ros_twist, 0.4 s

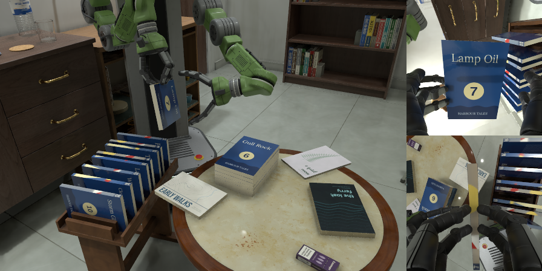R 470 -82 787, 33 8 -94, -43 -88 -23, 8, tips 18 -12 145, 18 12 145, -18 12 145, -18 -11 145. L 469 6 717, -43 -87 -23, 33 8 -94, 126, tips 19 83 141, 18 -83 141, -18 -83 141, -18 83 141. Base. Camera 1478 -254 1150, -83 26 -49, 31 95 -4

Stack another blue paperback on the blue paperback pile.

right_twist: {linear: {x: 0.000, y: 0.000, z: 0.000}, angular: {x: 0.00, y: 0.00, z: 0.00}}
right_gripper: {position: 0.000}
right_thumb: {thumb_x: 0.000, thumb_y: 0.000, thumb_z: 0.000}
right_index: {index_x: 0.000, index_y: 0.000, index_z: 0.000}
right_middle: {middle_x: 0.000, middle_y: 0.000, middle_z: 0.000}
right_ring: {ring_x: 0.000, ring_y: 0.000, ring_z: 0.000}
left_twist: {linear: {x: -0.017, y: -0.039, z: -0.013}, angular: {x: -0.05, y: -0.01, z: 0.00}}
left_gripper: {position: 0.126}
left_thumb: {thumb_x: 0.000, thumb_y: 0.000, thumb_z: 0.000}
left_index: {index_x: 0.000, index_y: 0.000, index_z: 0.000}
left_middle: {middle_x: 0.000, middle_y: 0.000, middle_z: 0.000}
left_ring: {ring_x: 0.000, ring_y: 0.000, ring_z: 0.000}
cmd_vel: {linear: {x: 0.000, y: 0.000}, angular: {z: 0.000}}
